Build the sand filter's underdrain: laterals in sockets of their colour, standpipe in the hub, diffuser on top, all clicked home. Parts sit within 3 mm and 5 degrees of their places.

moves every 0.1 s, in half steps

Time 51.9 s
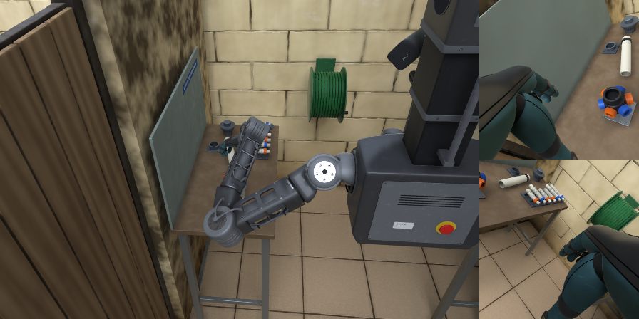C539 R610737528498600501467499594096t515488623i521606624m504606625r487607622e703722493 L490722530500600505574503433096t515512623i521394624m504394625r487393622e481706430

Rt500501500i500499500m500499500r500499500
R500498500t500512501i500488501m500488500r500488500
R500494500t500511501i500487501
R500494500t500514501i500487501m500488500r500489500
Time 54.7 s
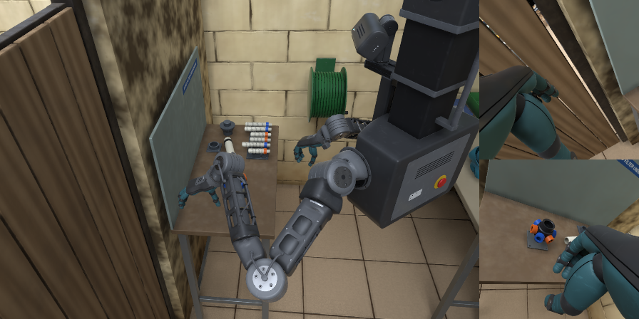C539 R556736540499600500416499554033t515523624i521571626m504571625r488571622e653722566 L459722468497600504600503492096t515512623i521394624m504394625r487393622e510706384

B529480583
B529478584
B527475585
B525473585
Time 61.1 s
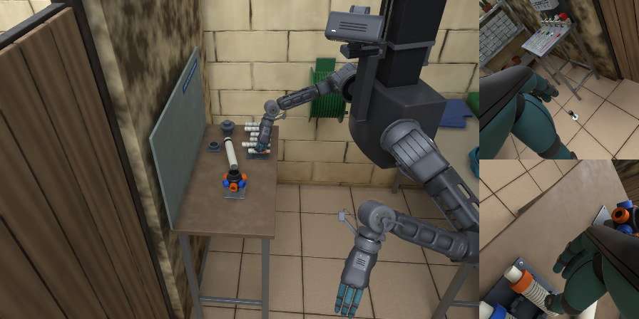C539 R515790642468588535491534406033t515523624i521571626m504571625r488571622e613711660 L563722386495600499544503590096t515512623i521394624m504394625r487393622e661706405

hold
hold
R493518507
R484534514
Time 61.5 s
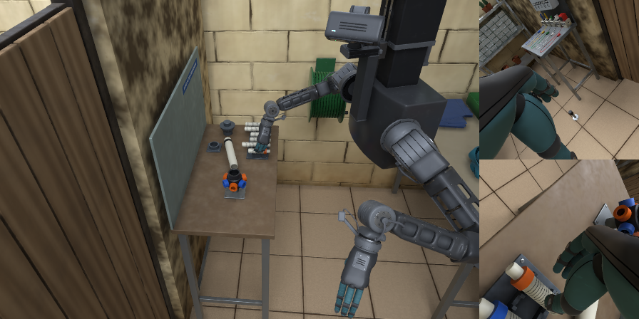C539 R514793644467588535491534406033t515523624i521571626m504571625r488571622e613712660 L563722386495600499544503590096t515512623i521394624m504394625r487393622e661706405

R482540516500498498500
R484540514
R486536512
R491528511t500505500i500494500m500495500r500495500
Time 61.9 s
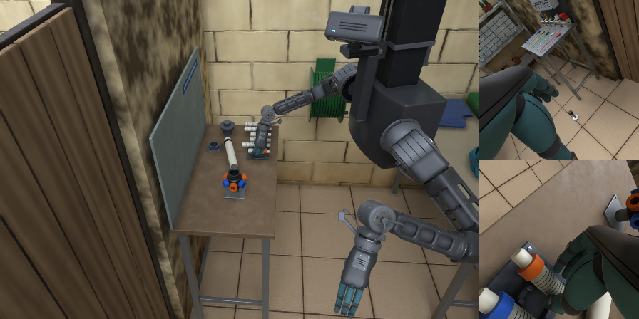C539 R511801647468588535492534406033t515523624i521571626m504571625r488571622e607715659 L562722386496600499544503590096t515512623i521394624m504394625r487393622e661706405

R495518507
Rt500505500i500494500m500495500r500494500
R500502500t500499500i500494500m500495500r500494500
Rt500501500i500499500m500499500r500493500
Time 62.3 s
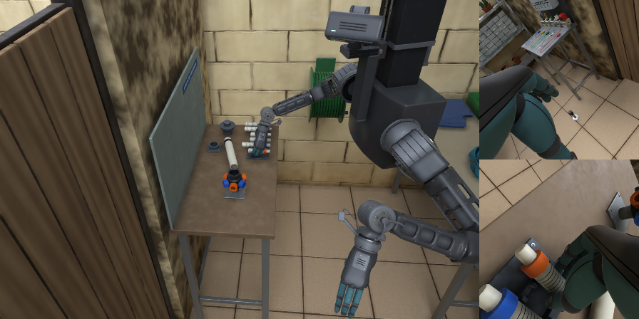C539 R510803648468588535492534406024t515525625i521564626m504564626r488563622e606716658 L562722386495600499544503590096t515512623i521394624m504394625r487393622e661706405

Rt501508498i500496499m500499499r500495500
Rt502517496i500495498m500499499
R500496500t502520494i500492497m500496498r500497499
R498480496t501518495
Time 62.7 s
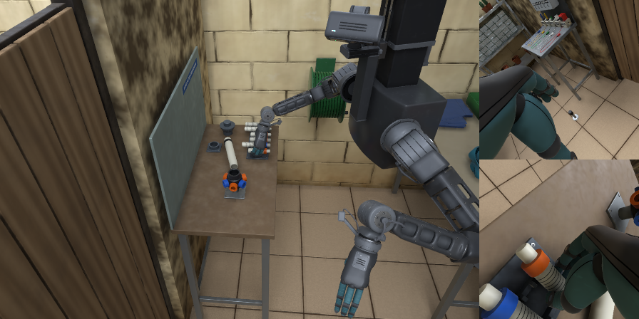C539 R510802647467588535492534406021t516528624i521564625m504564625r487561622e606716658 L563722386495600499544503590096t515512623i521394624m504394625r487393622e661706405

R497460490t501518495i499491497m500495498r500496498
R492440479500496500500i499490497
R488424464500492500500
R481416443500480500500t500517495
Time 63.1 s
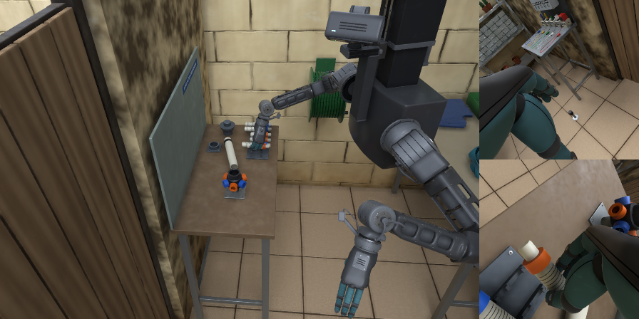C539 R508788641466588533497535406021t516528624i521564625m504564625r487560621e607711661 L563722386495600499544503590096t515512623i521394624m504394625r487393622e661706405

R477416425500466500500
R473424410498458500500
R469434404498454500500
R468446397500454500500
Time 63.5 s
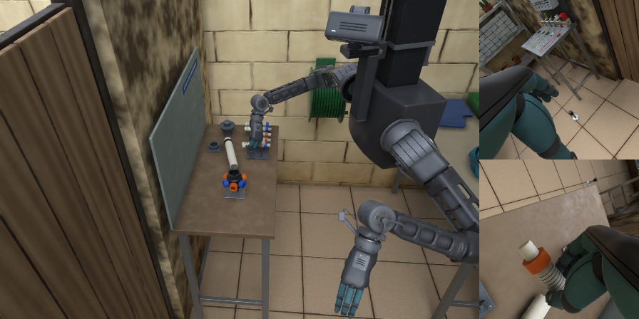C539 R502772621457588521527534410021t516528624i521564625m504564625r487560621e596705664 L563722386496600499544503590096t515512623i521394624m504394625r487393622e661706405

R468458395500456500500e425514483
R467468393498456500500t499517495r501498499e428544463
R467476389498456500500e424558449
R463482385498454500500
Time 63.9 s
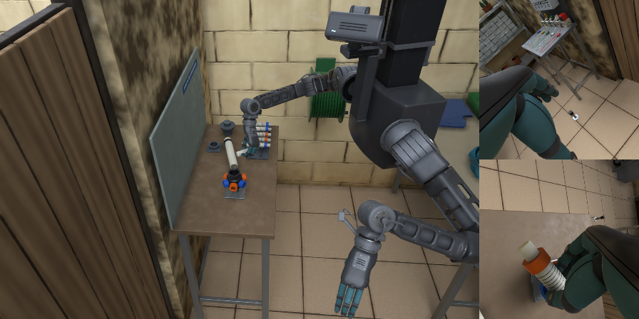C539 R496766597453588506555534424021t516528624i521564625m504564625r488560621e580712657 L563722386496600499544503590096t515512623i521394624m504394625r487393622e661706405

R464490383498454500500
R464498383500454502500
R464508383500454502500
R463518385500454500500
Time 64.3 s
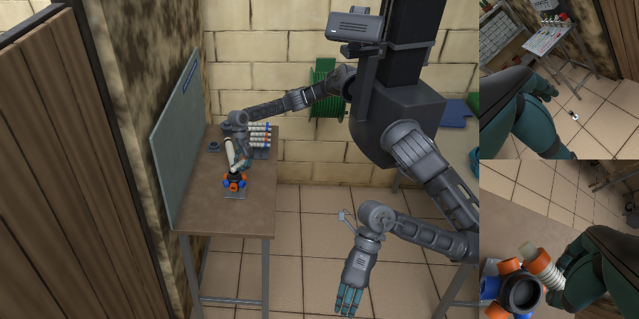C539 R488767571454588488578534447021t516528624i521564625m504564625r488560621e562722640 L563722386496600499544503590096t515512623i521394624m504394625r487393622e661706405

R465528387500454500500t498517495r500498500
R467542391500454500500
R470554398500454500500
R472566416500458502500
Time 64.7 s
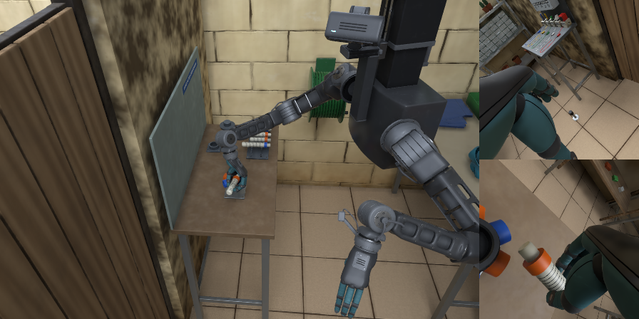C539 R481777547461588473591533477021t515528624i521564625m504564625r487561622e547726618 L562722386496600499544503590096t515512623i521394624m504394625r487393622e661706405

R478572435500464502500r501496499
R488566464500476502500
R495552487500490500500
R498530502502498500500
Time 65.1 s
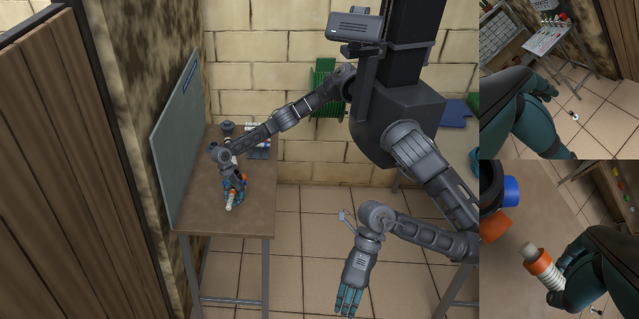C539 R479790541465588468594533491021t515528624i521564625m504564625r488561622e543726605 L563722386496600499544503590096t515512623i521394624m504394625r487393622e661706405

R500510502
hold
hold
R501508508498494500500
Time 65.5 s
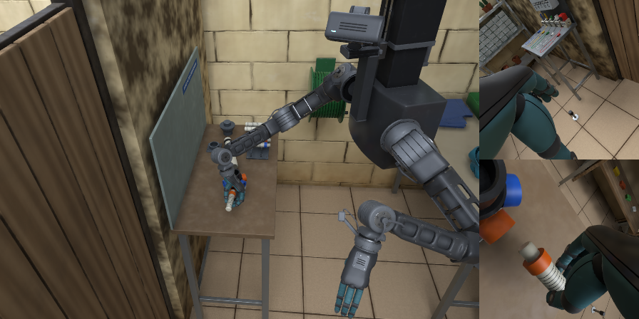C539 R479791541465588468594534491021t515528624i521564625m504564625r488561622e543726604 L563722386495600499544503590096t515512623i521394624m504394625r487393622e661706405

R502514518496490502500
R503514523496492500500
R503508523498496500500
R502502520
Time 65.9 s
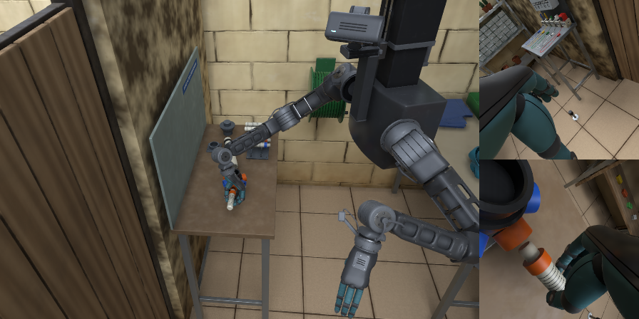C539 R479793545466587464594534495021t515528624i521564625m504564625r488561622e544726607 L562722386495600499544503590096t515512623i521394624m504394625r487393622e661706405

R502500518500498500500
R502500516
R502500518
R502500520
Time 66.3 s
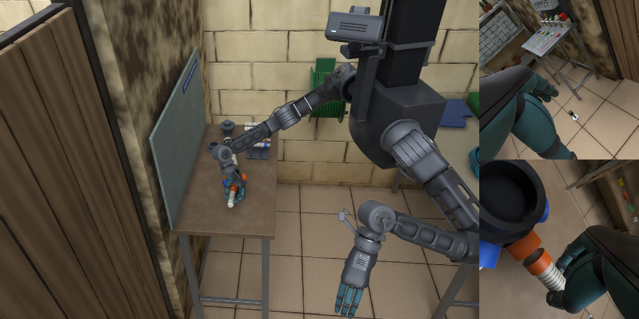C539 R480793549467587464594534496021t515528624i521564625m504564625r488561622e545726610 L562722386495600499544503590096t515512623i521394624m504394625r487393622e661706405

R502500520
R501500512
hold
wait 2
Rt501529489i500483494m501491497r500494497
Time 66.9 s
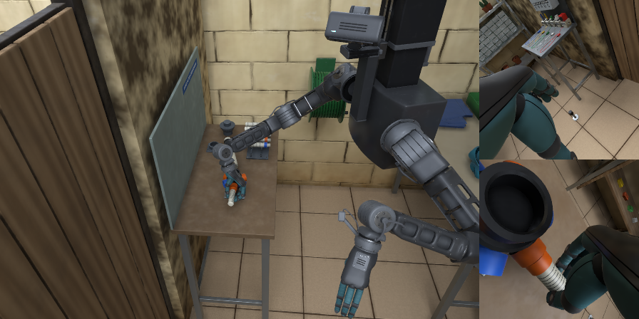C539 R480793551467587464594534496020t515529624i521563625m504564625r488560622e545727612 L563722386495600499544503590096t515512623i521394624m504394625r487393622e661706405

Rt504544478i499474489m501486495r500491496
Rt506548473i499471487m501484494
Rt506549472m501484493r501492497
hold
Ri500471486
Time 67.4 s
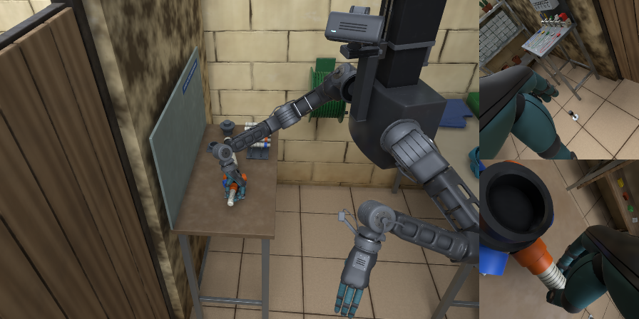C539 R480793551467587464594534496019t515529624i520563625m505563625r487559621e545726611 L562722386495600499544503590096t515512623i521394624m504394625r487393622e661706405

R501500508
R502498520
R502496531
R501498540
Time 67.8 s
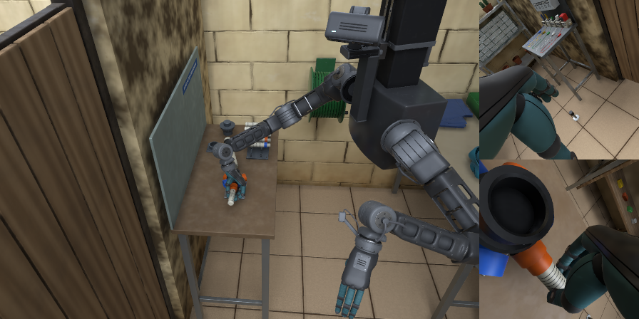C539 R480793551467586462594534496019t514529624i520563625m505563625r487559621e546726613 L563722385495600499544503590096t515512623i521394624m504394625r487393622e661706405

R500498546t508549471r501493497
R502498551
R502496551
R502496551
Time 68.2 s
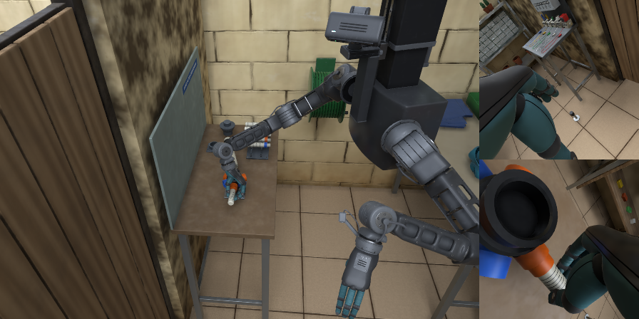C539 R480793552467586461594534496019t512529624i519563625m505564625r487560621e547726614 L563721384495600498544503590096t515512623i521394624m504394625r487393622e661707405

hold
hold
R500498532
R500500514
R500500500
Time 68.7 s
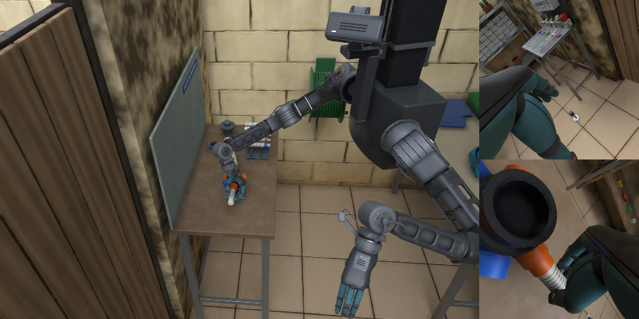C539 R480793552467587462594534496019t512529624i519563625m505563625r487560621e546726613 L562722385495600499544503590096t515512623i521394624m504394625r487393622e661706405

R499502490
R499502490
Rr501494498
hold
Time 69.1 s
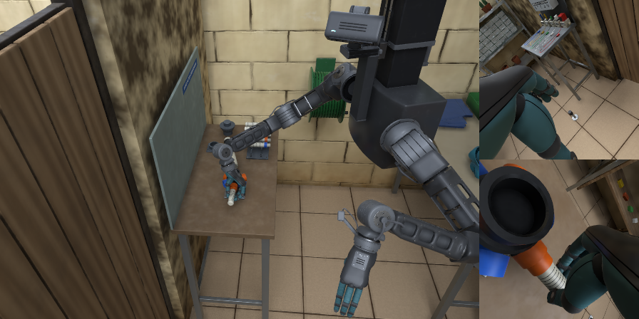C539 R480793552467587464594534496019t514529624i520562625m506563625r488559621e546726612 L562722386495600499544503590096t515512623i521394624m504394625r487393622e661706405

hold
R501502494t505539482i500477490m499489495r500496499
R500502496t501515496i500492498m500496499r500499500
R500502498t500499500i500501500m500501500r500501500
R502498500t501497500i501503500m501503500r500504500
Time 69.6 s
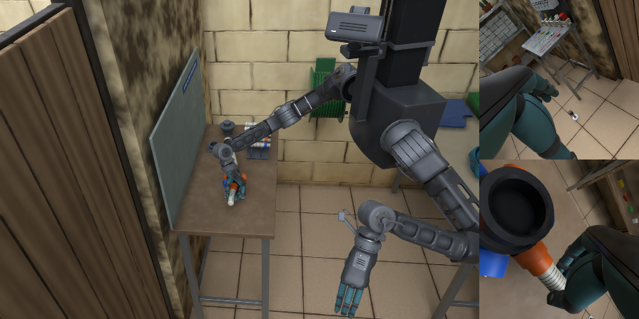C539 R480793552467587464594534496023t514527624i519564625m505565625r488560621e546727612 L563722386495600499544503590096t515512623i521394624m504394625r487393622e661706405

R507480509t500496500i500505500m501505500r500506500
R513456522500502500500t501498500i501503500m500503500
R521432541498508498500t501495500i501506500m499505500r500508500
R528420556497516496500t501497500i501503500m499503500r500506501
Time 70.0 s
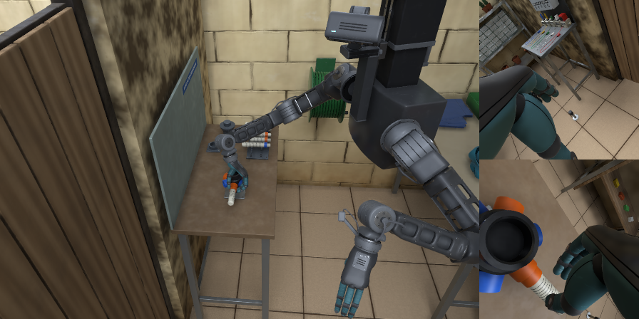C539 R484782558466587465594534492032t515523624i520570625m505570625r488568621e548725620 L562722386495600499544503590096t515512623i521394624m504394625r487393622e661707405

R533418575495528493500m499502500
R538426589491538493500t500501500
R540440602489544493500t500501500r500501500
R539452607487548492500
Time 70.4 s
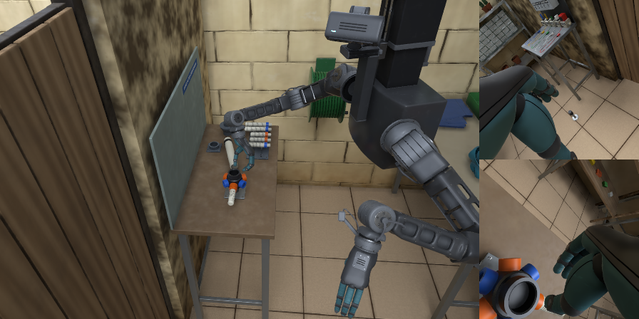C539 R492767578460587470589528463033t515523624i520571625m505571625r488571622e560721640 L562722386495600499544503590096t515512623i521394624m504394625r487393622e661707405

R541464612487548492500
R541476614487546494500
R536486599488538497500
R529494580492532497500e562428558
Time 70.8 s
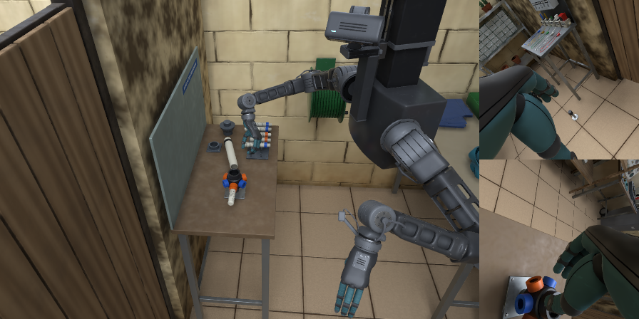C539 R500762600455586476573520435033t515523624i520571625m505571625r488571622e580708659 L563722386495600499544503590096t515512623i521394624m504394625r487393622e661707405

R524498567494528497500e553436543
R524500565492526499500e564478522
R528506568492526499500e576524501
R531514574492530499500e586542490
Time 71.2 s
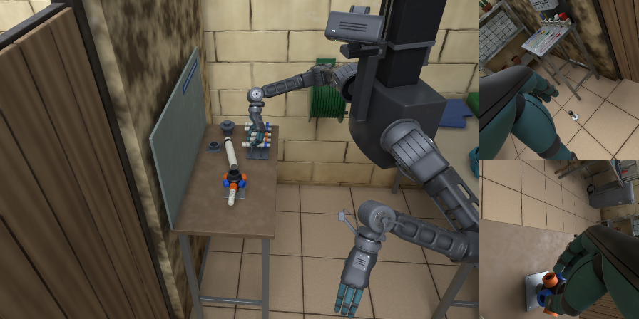C539 R505762615451585480559515420033t515523624i520571625m505571625r488571622e593703665 L563722386495600499544503590096t515512623i521394624m504394625r487393622e661706405

R537518593490538501500
R543526610490544501500
R545538614490548501500
R541548608488548503500
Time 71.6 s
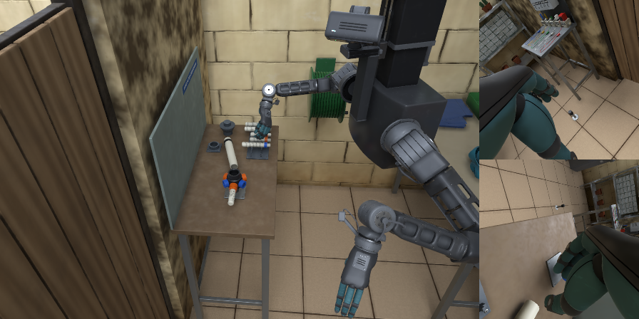C539 R513768638445583490529508405033t515523624i520571625m505571625r488571622e614712660 L563722386495600499544503590096t515512623i521394624m504394625r487393622e661706405

R538562599489548505500
R536572589491546505500e551532462
R525578576491540505500e528532467
R511574560493532505500e508534471
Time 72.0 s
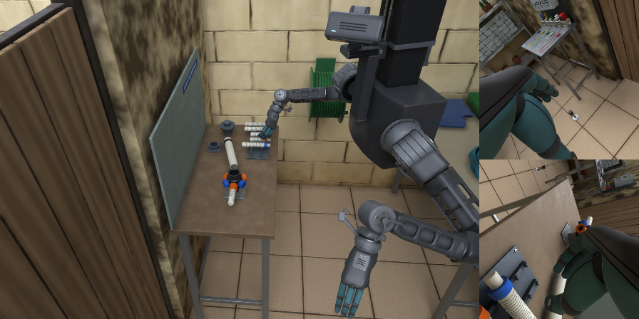C539 R519784658441581502497501400033t515523624i520571625m505571625r488571622e625720652 L563722386496600499544503590096t515512623i521394624m504394625r487393622e661706405

R496558534498520504500e490528481
R488540515500508502500e483516492
R491520507
hold
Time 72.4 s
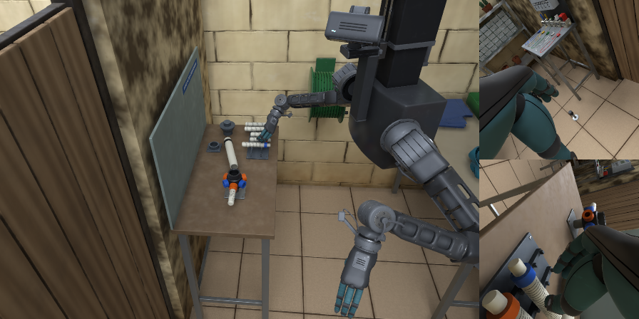C539 R518791662440580505491500400033t515523624i520571625m505571625r488571622e623724649 L562722386495600499544503590096t515512623i521394624m504394625r487393622e661706405

hold
hold
R484514500
R471530503
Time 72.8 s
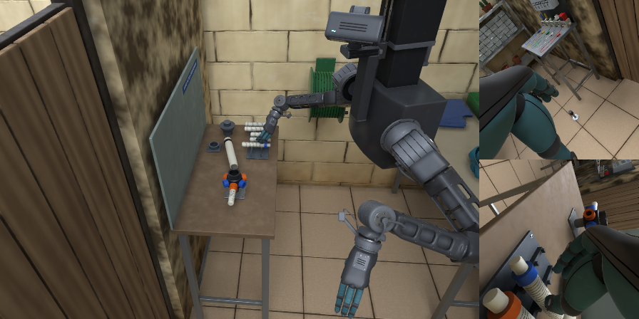C539 R516793662440580505491500400033t515523624i520571625m505571625r488571622e621725649 L563722386496600499544503590096t515512623i521394624m504394625r487393622e661706405

R466536502
R469536502
R476532501
R482526500t500505500i501495500m499495500r500495500
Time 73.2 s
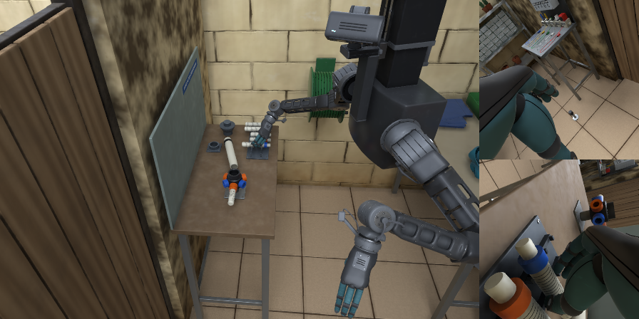C539 R510800662440580505491500400033t515523624i520570625m505571625r488571622e612728648 L562722386495600499544503590096t515512623i521394624m504394625r487393622e661706405

R488516501m499490500
Rt500505500i500495500m500496500r500495500
Rt500505500i500495500m500495500r500495500
Rt500501500i500497500m500499500r500494500
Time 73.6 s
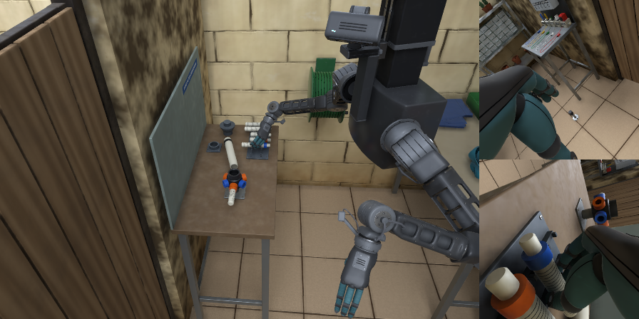C539 R509802662440580505491500400023t515527625i521565626m504565625r488564622e610729647 L562722386495600499544503590096t515512623i521394624m504394625r487393622e661706405

R500502500t501506498i500497499m500497499r500494500
Rt501513496i499494498m500496498
R500498500t502518495i499492497m501495498
R498480496
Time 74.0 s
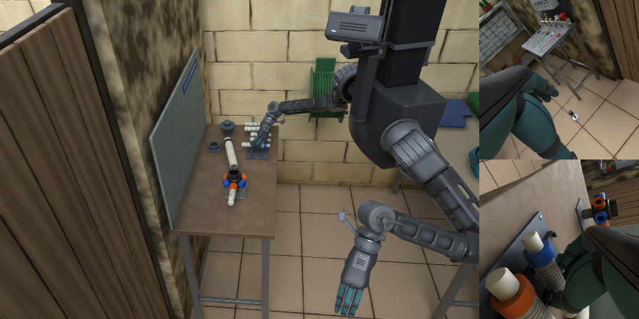C539 R509801662440580505491500400021t515529624i521565625m504564625r488560622e610729647 L562722386495600499544503590096t515512623i521394624m504394625r487393622e661706405

R495458491502498500500i500490497m501494498r500499500
R484436480t501515496m500493498
R474420465502496500500e513472524
R461414443504492500500
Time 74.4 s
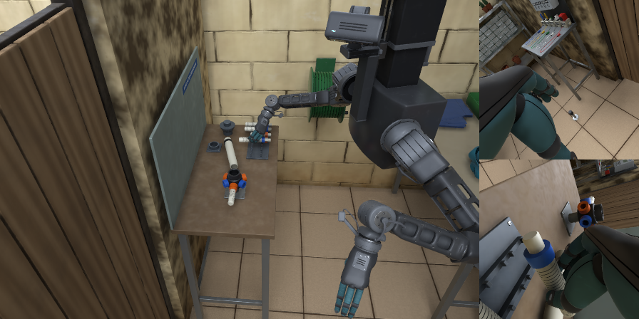C539 R505787656440580505493502400021t515529624i521565625m504564626r488559622e613725651 L563722386495600499544503590096t515512623i521394624m504394625r487393622e661706405

R450416428508490499500
R442426412508488499500
R437438406508484501500
R433450401510484501500
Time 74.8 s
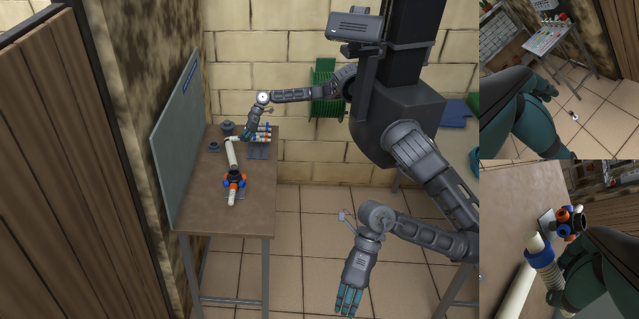C539 R492772636440580505503509400021t515529624i521565625m504564626r488559622e607720656 L563722386496600499544503590096t515512623i521394624m504394625r487393622e661706405

R434460397510484501500e426480513
R432470393510484501500
R430478393510484501500
R431486391508484503500
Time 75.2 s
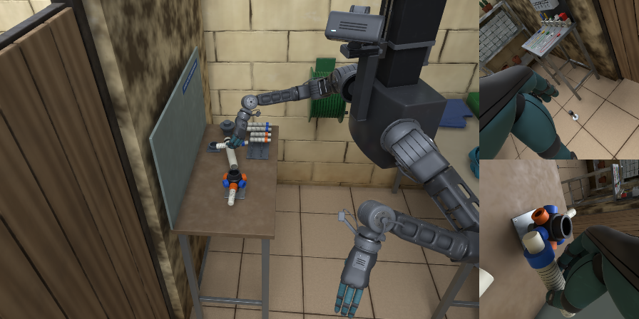C539 R477766613439579505515517403021t515529624i521565625m504564626r488559622e588717656 L562722386496600499544503590096t515512623i521394624m504394625r487393622e661706405

R433494391508484503500
R433504389510484503500
R431510389510486503500
R433520391510486503500
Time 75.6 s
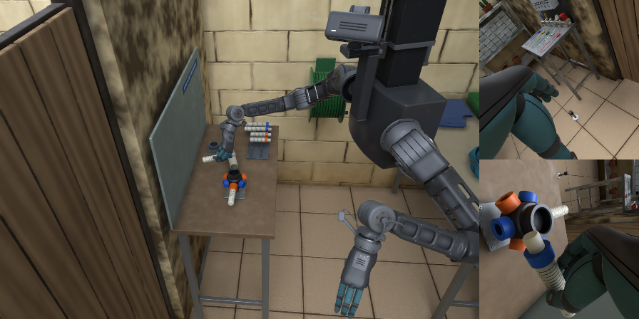C539 R462768590437578503525524406021t515529624i521565625m504564626r488559622e569723643 L562722386496600499544503590096t515512623i521394624m504394625r487393622e661706405

R434532393510484503500
R438544398510484503500
R443556405510484503500
R453568420507486505500
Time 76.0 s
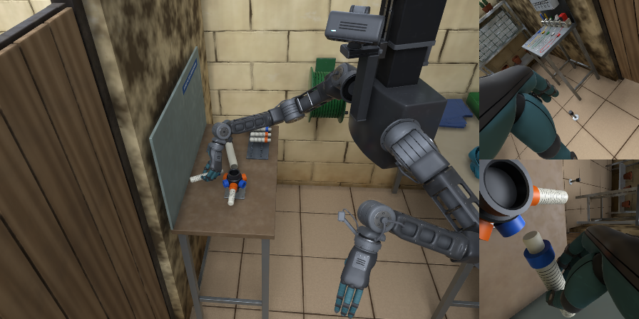C539 R449779568435576501535531412021t515529624i521565625m504564626r488559622e552727623 L562722386496600499544503590096t515512623i521394624m504394625r487393622e661706405

R465574437507490505500
R484566464506494503500
R498550484
R502528498
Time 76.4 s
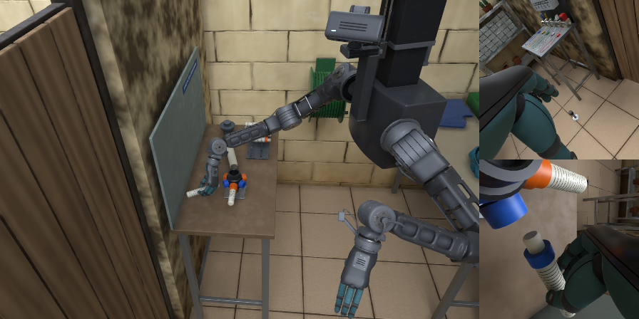C539 R446791561434575501538534414021t515529624i521565625m504564626r488559622e547728610 L563722386496600499544503590096t515512623i521394624m504394625r487393622e661706405

hold
R500500502
hold
R504500502500498500500
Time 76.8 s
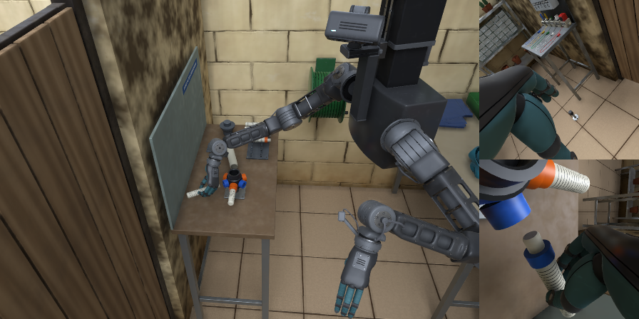C539 R446792561434575501538534414021t515529624i521565625m504564626r488559622e547728610 L563722386495600499544503590096t515512623i521394624m504394625r487393622e661706405

R511502507500494502500t500515495
R519506512498492504500
R523506513498494504500
R519502510
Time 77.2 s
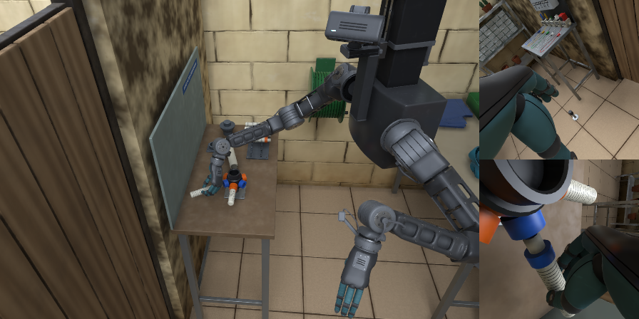C539 R450793563432573497541534415021t515529624i521565625m504564626r488559622e550730614 L563722386495600499544503590096t515512623i521394624m504394625r487393622e661706405

R517498508
R517500506
R521500511
R523500511
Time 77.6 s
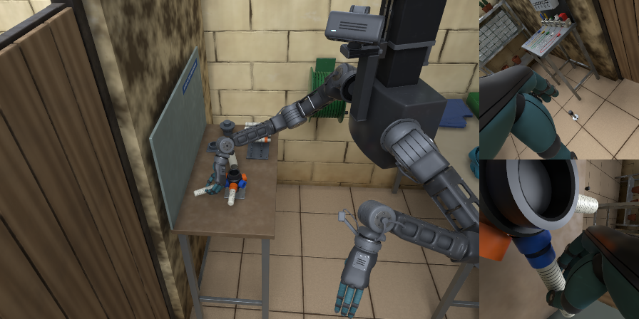C539 R454792565432573497541534415021t515529624i521565625m504564626r488559622e554731618 L562722386495600499544503590096t515512623i521394624m504394625r487393622e661706405

R515500506
R504500502
hold
hold
Rt503527490i499483494m501489495
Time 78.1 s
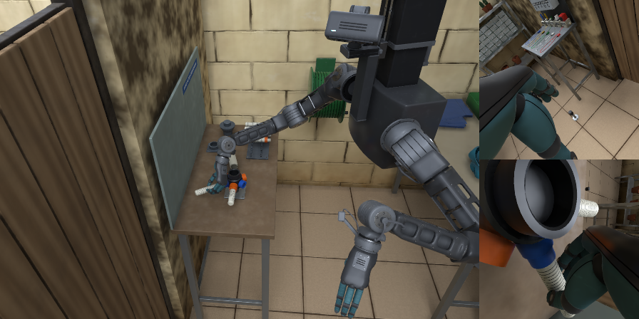C539 R455792566432573497541534415021t514529624i521565625m504564626r488559622e555731620 L562722386495600499544503590096t515512623i521394624m504394625r487393622e661706405

Rt506542479i499474489m501484492
Rt507547474i499471487m501482491
Ri497470486m501481491r500499500
Rt507546474m501480491
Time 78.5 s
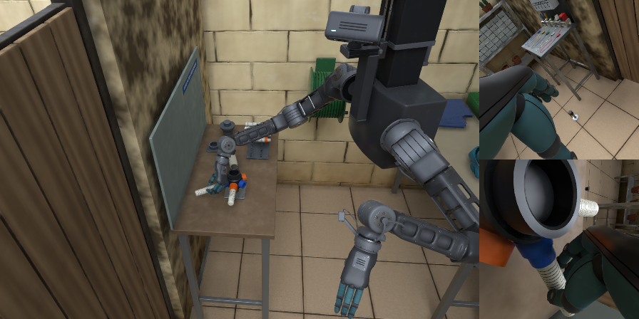C539 R455792566432573497541535415019t514531624i522564625m504564625r488559622e555731620 L562722386495600499544503590096t515512623i521394624m504394625r487393622e661706405

hold
R508500503
R519500510
R528502515
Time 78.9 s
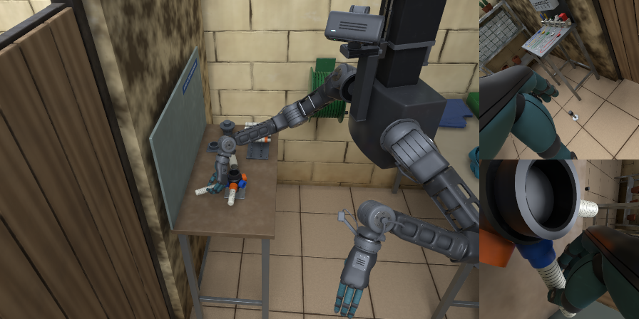C539 R455792566431573497540535415019t514531624i521565625m504564626r488558622e556732621 L562722385495600499544503590096t515512623i521394624m504394625r487393622e662706405

R536504518
R540506521t509547472m501482492
R546504524
R548504522
